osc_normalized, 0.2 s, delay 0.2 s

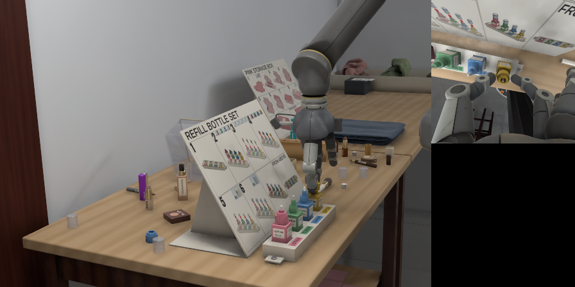R 382 272 104, 0 0 -100, 16 -99 0, 31, tips 0 -28 176, 30 124 157, 0 27 178, -30 124 157. Base. Camera -64 1630 543, 45 -86 -24, -89 -46 -3

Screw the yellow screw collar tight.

[0.000, 0.000, 0.000, 0.000, 0.000, 0.000, 0.87, 0.000, -0.025, 0.001, 0.000, 0.000, 0.000, 0.000, -0.016, 0.000, 0.000, 0.000, 0.000, 0.000, 0.000, 0.000]
